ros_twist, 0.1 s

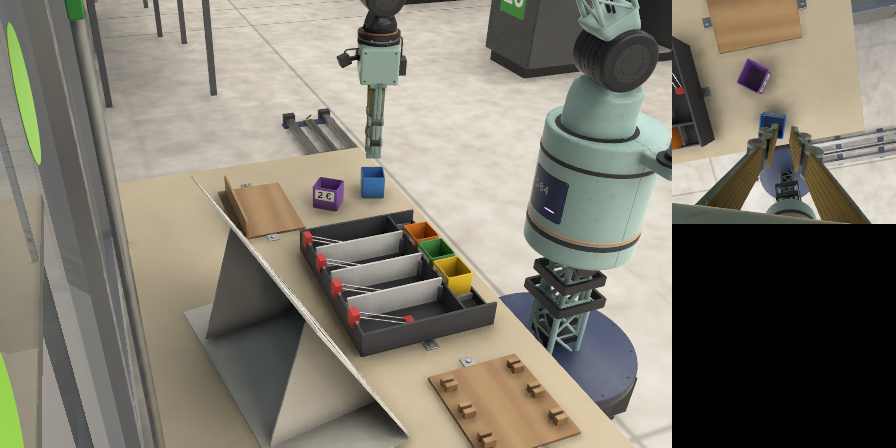R 590 -82 109, 0 0 -100, -32 -95 0, 24. Camera 1158 1164 754, -30 -79 -53, -94 35 1

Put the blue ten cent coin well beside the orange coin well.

twist: {linear: {x: 0.000, y: 0.001, z: -0.108}, angular: {x: 0.00, y: 0.00, z: 0.00}}
gripper: {position: 0.024}
